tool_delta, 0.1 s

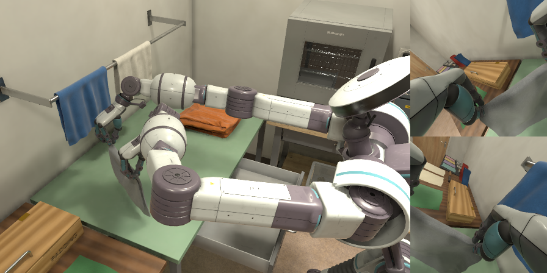R -390 854 1185, -9 99 -5, -83 -10 -55, 0, tips 20 40 153, 31 59 154, 7 60 154. L -258 857 988, -8 99 -6, 84 10 54, 0, tips 21 -40 153, 29 -60 154, 6 -58 153. Base. Camera 1938, 1 57 82, 100 -1 0

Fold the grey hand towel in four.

R500500500t504533488i496482492m499492495 L500500500t504469488i500520491m501507496 B500500500
